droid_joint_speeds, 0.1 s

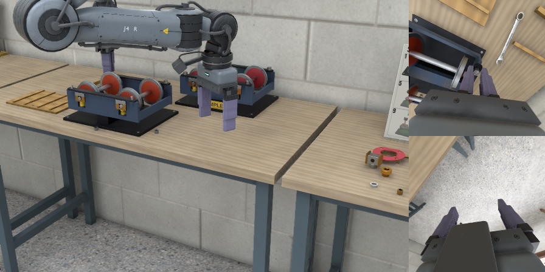R joints -50 1 -1 137 2 -87 -1, 160 -247 210, 0 0 -100, 0 -100 0, 94. L joints 24 86 -85 97 -30 -10 51, 205 551 130, 0 1 -100, 70 72 1, 18. Torso joints 697. Base. Camera -439 -1191 638, 47 79 -39, 86 -52 0

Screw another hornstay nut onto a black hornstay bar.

[0.00, 0.00, 0.00, 0.00, 0.00, 0.00, 0.00, 0.00, -0.11, 0.03, 0.06, 0.00, 0.11, 0.07, 1.44, 0.90, 0.000, 0.000, 0.000, 0.00]
